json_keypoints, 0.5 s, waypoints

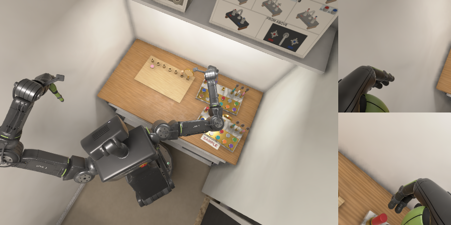R 284 -715 137, 2 -2 -100, 63 -78 3, 26, tips 15 26 124, 23 67 125, 6 68 125, -10 41 64, -21 39 58. L 400 129 535, 0 0 -100, -100 0 0, 96, tips 15 12 123, 21 -106 124, 4 -106 125, -13 -107 122, -28 -104 102. Base. Camera -180 -152 1304, 28 -15 -95, -48 -88 0
{"right": {"points": [281.8, -712.7, 256.9, 269.9, -696.9, 136.3, 298.7, -732.8, 137.6], "thumb": [15.0, 26.4, 123.9], "index": [23.2, 67.0, 124.7], "middle": [5.7, 68.0, 124.9], "ring": [-9.9, 41.2, 63.6], "little": [-21.4, 39.0, 57.6]}, "left": {"points": [399.9, 129.3, 655.0, 341.9, 129.0, 535.0, 457.9, 128.6, 535.0], "thumb": [15.0, 12.0, 123.1], "index": [21.1, -105.6, 124.2], "middle": [4.0, -106.2, 125.3], "ring": [-12.5, -106.9, 121.5], "little": [-28.1, -104.4, 102.2]}, "base": [0.0, 0.0, 0.000]}

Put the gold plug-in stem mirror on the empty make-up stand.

{"right": {"points": [385.9, -621.9, 288.3, 373.7, -603.2, 168.1, 398.4, -642.5, 168.4], "thumb": [15.1, 26.7, 124.0], "index": [23.2, 68.0, 125.7], "middle": [6.7, 68.0, 124.9], "ring": [-9.9, 40.9, 65.2], "little": [-21.3, 39.5, 59.3]}, "left": {"points": [401.5, 129.1, 654.5, 343.5, 128.8, 534.5, 459.5, 128.4, 534.5]}}
